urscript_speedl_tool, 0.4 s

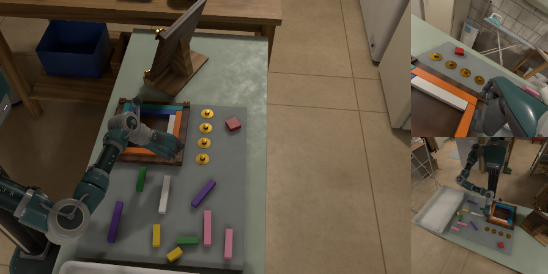R -134 1077 731, 2 98 19, 99 0 -11, 17, tips 17 24 106, 17 69 108, 6 44 74, -10 40 66, -22 39 59. Base. Camera 1144, 0 81 59, 100 1 0

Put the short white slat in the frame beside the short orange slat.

speedl(in_tool([-0.202, 0.017, -0.024, 0.00, -0.25, -0.03]), a=5)
rq_move(210)
set_thumb([0.000, 0.000, 0.000])
set_index([0.000, 0.000, 0.000])
set_middle([0.000, 0.000, 0.000])
set_ring([0.000, 0.000, 0.000])
set_little([0.000, 0.000, 0.000])
set_base([0.000, 0.000, 0.000])
